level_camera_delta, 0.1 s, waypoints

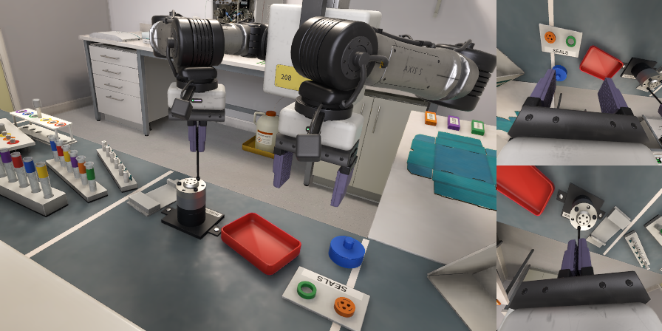R -78 247 561, 0 100 0, -100 0 -9, 3. L 100 225 393, 0 100 0, -87 0 49, 72. Base. Camera 414, 3 46 89, 100 -6 0

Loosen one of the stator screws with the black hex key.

R500496500500499500497 L500499500 B500499500
